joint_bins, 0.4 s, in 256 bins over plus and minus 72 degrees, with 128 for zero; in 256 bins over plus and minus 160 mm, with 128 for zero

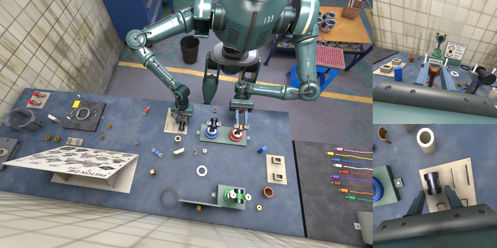R joints 85 61 -111 114 62 -60 63, 441 -272 852, 26 0 -96, 0 -100 0, 50. L joints 56 19 -105 112 -39 -101 99, 465 23 960, 100 1 1, 1 -100 -1, 28. Torso joints 417. Base. Camera 827 -167 1697, -40 -9 -91, -13 99 -4

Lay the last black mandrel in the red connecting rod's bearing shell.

128 128 128 128 128 128 128 52 128 128 128 128 128 128 128 101 128 128 128 128
